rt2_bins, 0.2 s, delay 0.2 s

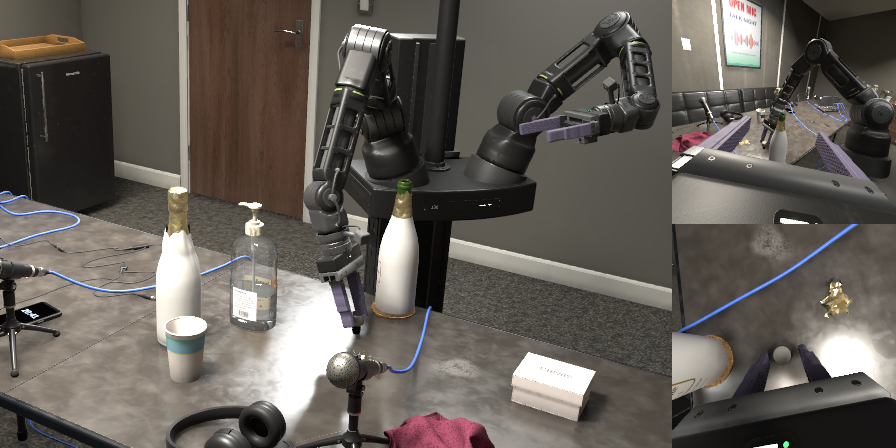R 478 -372 38, 24 24 -94, 71 -71 0, 50. L 386 57 405, 1 -99 -17, -99 1 -11, 110. Camera 1956 -882 811, -90 28 -34, 28 96 5

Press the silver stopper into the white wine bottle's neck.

0 128 128 128 128 128 128 250 128 128 128 128 128 128 0
